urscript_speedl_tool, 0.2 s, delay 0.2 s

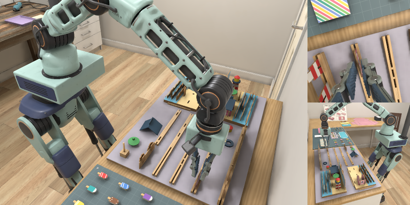R 139 588 447, 0 100 1, -89 -1 46, 13. Base. Camera 662, 0 60 80, 100 -1 0

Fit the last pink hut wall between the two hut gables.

speedl(in_tool([0.002, -0.002, 0.015, 0.00, 0.00, 0.00]), a=5)
rq_move(231)
set_base([0.000, 0.000, 0.00])
